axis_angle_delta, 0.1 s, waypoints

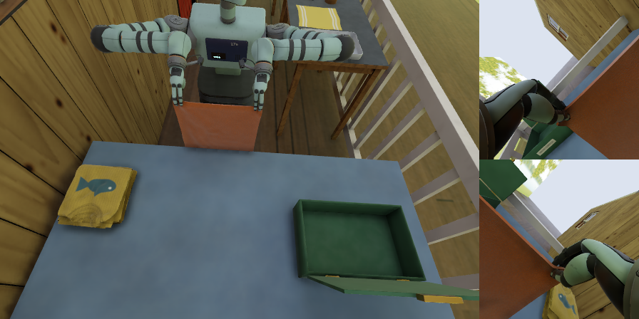R 522 -137 1084, 43 0 -91, 91 1 43, 0, tips 12 36 102, 19 47 104, 4 48 105. L 521 135 1083, 42 0 -91, -91 -1 -42, 0, tips 13 -32 106, 17 -41 105, 2 -41 105. Base. Camera 1130 69 1697, -53 2 -85, -4 100 5

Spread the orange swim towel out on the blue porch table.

right position: 4.0 0.2 -5.0; rotation: 0.08 0.99 -0.13 3.7; thumb: 0.3 1.5 -0.7; index: -0.3 -1.1 -0.5; middle: 0.0 -0.6 -0.3
left position: 4.0 0.2 -5.0; rotation: 0.05 0.99 -0.12 3.6; thumb: 0.3 -2.6 -1.2; index: -0.1 1.7 -0.8; middle: 0.2 0.6 -0.4
base: 0.0 -0.1 0.0
